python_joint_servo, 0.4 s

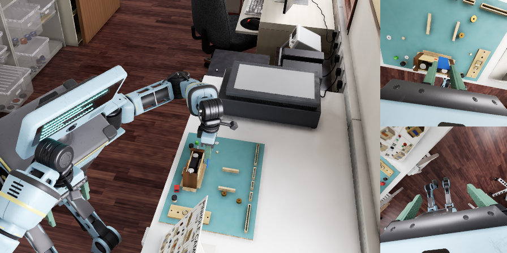R joints 140 31 -58 119 -55 115 -80, 340 -133 333, 0 0 -100, 0 -100 0, 110. L joints 114 81 -63 115 -84 106 -119, 419 433 175, 0 0 -100, 43 -90 0, 30. Torso joints 299. Base. Camera 1047 -508 1257, -46 61 -65, 79 62 1
right.servo_j([2.451, 0.547, -1.020, 2.077, -0.960, 2.016, -1.397])
right.gripper.move(0.110)
left.servo_j([1.989, 1.413, -1.097, 2.014, -1.465, 1.856, -2.083])
left.gripper.move(0.030)
torso.move(0.299)
base.move(0.000, 0.000, 0.000)

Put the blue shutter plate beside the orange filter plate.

left.servo_j([1.958, 1.617, -1.058, 2.293, -1.341, 1.807, -1.986])
left.gripper.move(0.024)
